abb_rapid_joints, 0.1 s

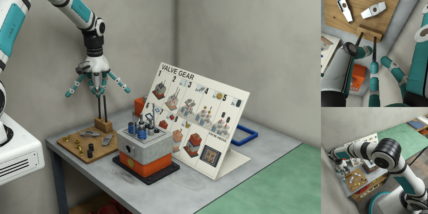R joints -30 40 87 0 53 -27, 581 308 166, 0 0 -100, 54 84 0, 24, tips 0 -20 147, 111 -36 131, 12 17 147, -12 15 147, -113 -37 129. Torso joints 744. Base. Camera -161 -920 755, 59 69 -42, 75 -66 -1
MoveAbsJ [-30.4,40.5,87.0,0.3,52.5,-26.8], vmax, fine, tool0;
g_MoveTo 23.9;
Set_thumb [0.0,-19.7,146.6];
Set_index [110.9,-36.1,131.0];
Set_middle [12.5,16.7,146.7];
Set_ring [-11.5,15.4,147.2];
Set_little [-112.7,-36.5,129.3];
Set_torso [744.2];
Set_base [0.0,0.0,0.0];

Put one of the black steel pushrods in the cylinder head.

MoveAbsJ [-30.4,40.7,87.1,0.3,52.3,-26.8], vmax, fine, tool0;
g_MoveTo 14.4;
Set_thumb [0.0,-14.7,146.6];
Set_index [112.5,-36.7,129.4];
Set_middle [9.5,12.7,146.7];
Set_ring [-7.5,10.4,146.2];
Set_little [-112.5,-36.6,129.4];
